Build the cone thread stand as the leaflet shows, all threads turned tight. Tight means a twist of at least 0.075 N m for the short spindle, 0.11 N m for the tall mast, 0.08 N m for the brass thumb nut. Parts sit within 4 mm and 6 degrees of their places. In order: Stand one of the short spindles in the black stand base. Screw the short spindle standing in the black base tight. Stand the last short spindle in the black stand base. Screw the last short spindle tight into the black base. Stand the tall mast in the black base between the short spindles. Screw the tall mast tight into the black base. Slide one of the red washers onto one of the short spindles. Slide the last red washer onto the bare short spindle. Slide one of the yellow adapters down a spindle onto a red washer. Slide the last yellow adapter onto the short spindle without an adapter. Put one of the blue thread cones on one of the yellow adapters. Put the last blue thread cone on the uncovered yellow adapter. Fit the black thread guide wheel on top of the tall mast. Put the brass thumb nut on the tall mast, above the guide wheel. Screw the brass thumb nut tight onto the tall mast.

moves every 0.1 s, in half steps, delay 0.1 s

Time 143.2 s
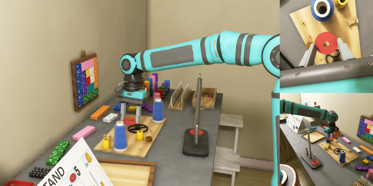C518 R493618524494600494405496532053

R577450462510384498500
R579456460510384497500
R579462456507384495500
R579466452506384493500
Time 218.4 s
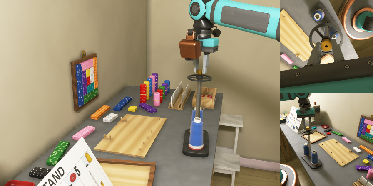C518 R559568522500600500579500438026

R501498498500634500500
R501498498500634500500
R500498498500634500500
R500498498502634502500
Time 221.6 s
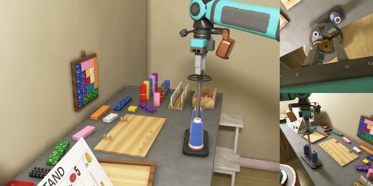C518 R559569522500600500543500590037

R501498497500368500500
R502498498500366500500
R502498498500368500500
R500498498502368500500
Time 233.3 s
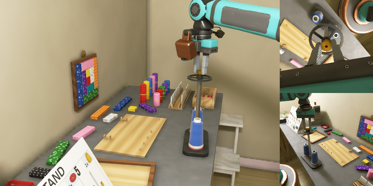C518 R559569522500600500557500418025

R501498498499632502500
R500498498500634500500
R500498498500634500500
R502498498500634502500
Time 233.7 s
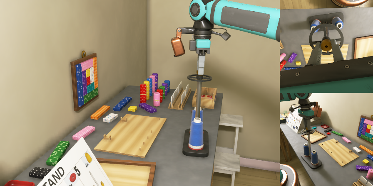C518 R559569522500600500490500400025

R501498497501632502500
R502498499501632502500
R501498499500634500500
R501498498500634500500
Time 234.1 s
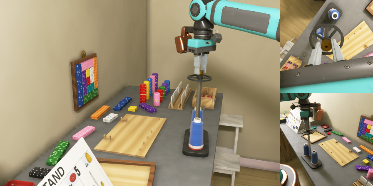C518 R559569521500600500416500446025

R501498498500634500500
R500498498500632500500
R500498498500634500500
R502498500500634500500
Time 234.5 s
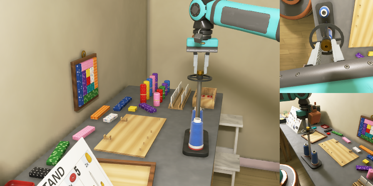C518 R559569521500600500403500524025

R502498499500634500500
R502498499501632502500
R501498499500632500500
R501498498500634500500
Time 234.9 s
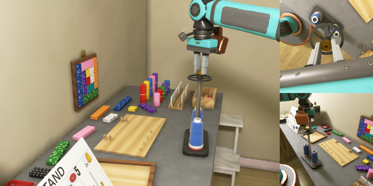C518 R559569522500600500450500586025

R501498498500634500500
R502500498500634500500
R502500498500634500500
R502500499500612500500
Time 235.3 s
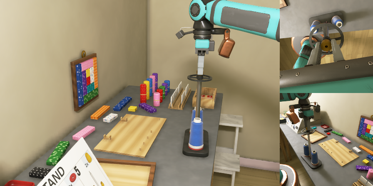C518 R559569521500600500528500596025

R502498499500570500500
hold
hold
R501498499500502500500
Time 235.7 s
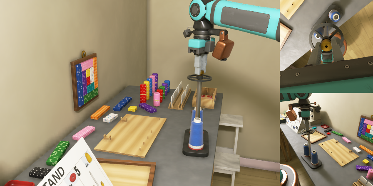C518 R559569522500600500571500571025

hold
hold
R501498499500496500512
R501498499500486500500
R501498499500448500500
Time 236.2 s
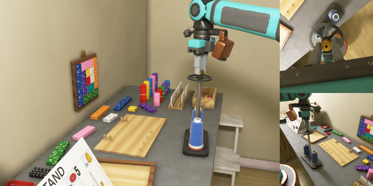C518 R559569522500600500571500570033

R501498499501406501500
R500498497501378502500
R501498497500366500500
R501498497502364499500
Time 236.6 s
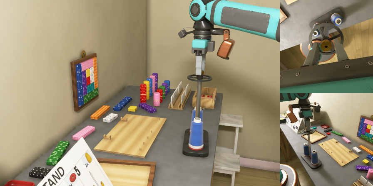C518 R559569522499600500533500594037

R502498498502364500500
R502498498502364500500
R502498499500364500500
R501500498501364498500
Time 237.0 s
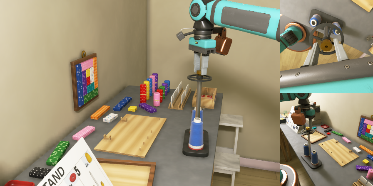C518 R559569521500600500453500588037

R501498498501364498500
R502498499500364500500
R502498499500364500500
R502498499500364500500
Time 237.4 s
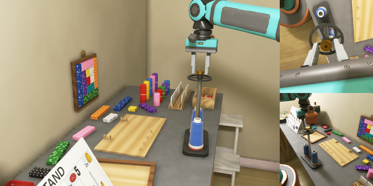C518 R558569522500600500407500536037

R502498498500364500500
R503498496500364500500
R501498498500362500500
R501498498500362500500
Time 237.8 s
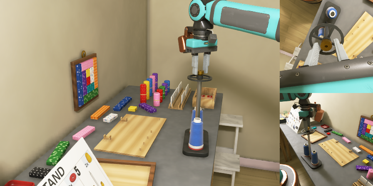C518 R558569522500600500415500447037

R501498499500364500500
R502498499500374500500
R502498499500414500500
hold
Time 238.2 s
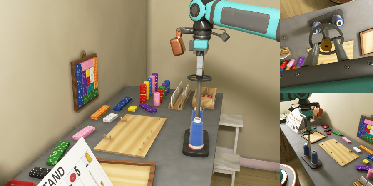C518 R558569522500600501480501402037

R502498498
hold
R502498498500500502500
hold
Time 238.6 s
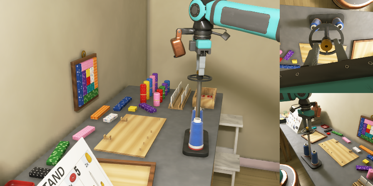C518 R558569522500600501499501400037

hold
R502498498500500500494
hold
R502498498500500500494
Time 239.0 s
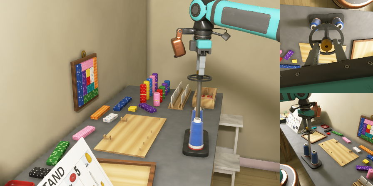C518 R559569522500600501499501400034

hold
R500498498500500500494
hold
R500498498500510500500
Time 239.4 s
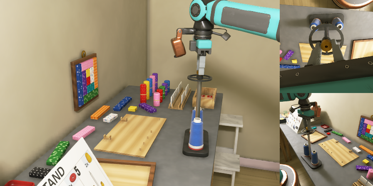C518 R559569522500600500499500400026

R502498498500550500500
R502498498500592500500
R502498498500622500500
R501498498500632500500
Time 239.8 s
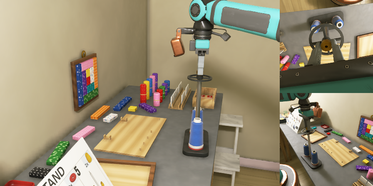C518 R559569522500600500483500401025

R502498499500636500500
R502498499500636500500
R501498498500636500500
R501498498502634501500
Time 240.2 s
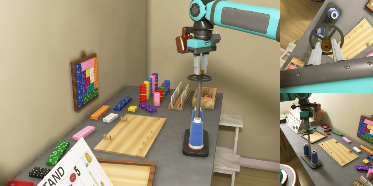C518 R559569522500600500413500451025

R501498498499634502500
R500498498500636502500
R500498498500636502500
R501498497500636500500
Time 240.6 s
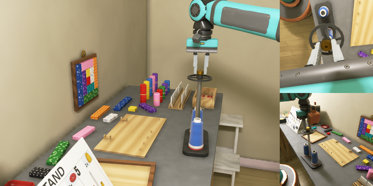C518 R559569522500600500405500530025

R502498499500636500500
R502498499500632500500
R501498498500616500500
R501498498500596500500
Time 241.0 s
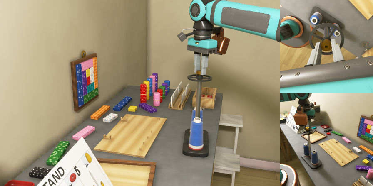C518 R559569522500600500457500590025

R501498498500574500500
R502498498500556500500
R502498498500534500494
hold
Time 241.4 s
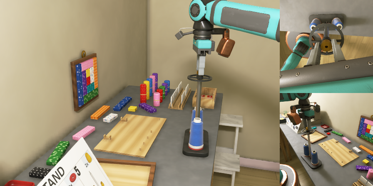C518 R558569522500600500504500600028

hold
hold
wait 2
R502498498500500500517
hold
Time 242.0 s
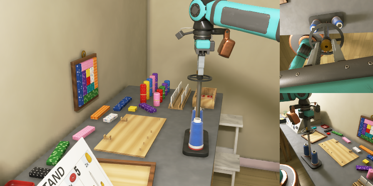C518 R559569522500600500511500599027

hold
hold
R500494500
R500476500
R501458494
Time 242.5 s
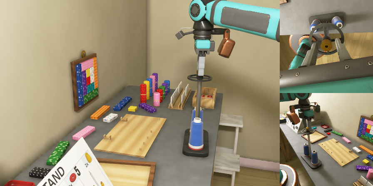C518 R559569521500600500511500599044

R505442475
R509438451
R514444422
R517456402
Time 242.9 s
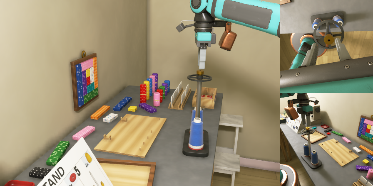C518 R559561518500600500511500599044

R520464389
R520468391
R516474410
R513480432
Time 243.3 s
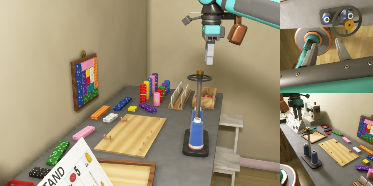C518 R562554501500600501511499599044

R506488461
R504494481
hold
hold
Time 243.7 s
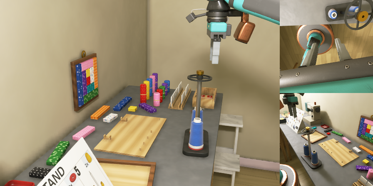C518 R563552492500600501511499599044

hold
hold
hold
hold
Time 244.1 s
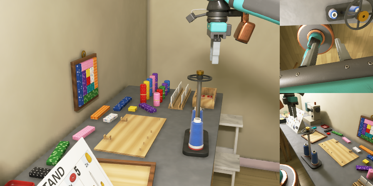C518 R563552492500600500511500599044

hold
hold
hold
hold
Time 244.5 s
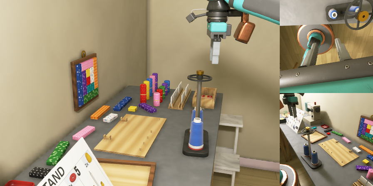C518 R563552492500600500511500599044

done
